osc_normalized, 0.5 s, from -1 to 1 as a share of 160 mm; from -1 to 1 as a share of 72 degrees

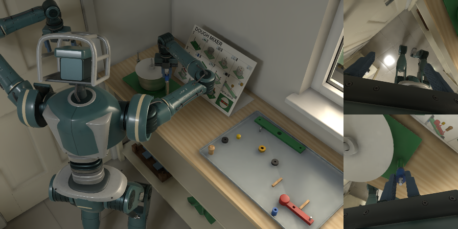R 514 -220 967, 0 -1 -100, 10 -100 1, 21. L 357 218 1177, 0 0 -100, 0 -100 0, 110. Base. Camera -896 -504 2203, 68 13 -73, 18 -98 -1

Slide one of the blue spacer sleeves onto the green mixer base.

[0.000, 0.002, -0.075, 0.000, 0.000, 0.000, 1.00, 0.000, 0.000, 0.000, 0.000, 0.000, 0.000, -1.00, 0.000, 0.000, 0.000]
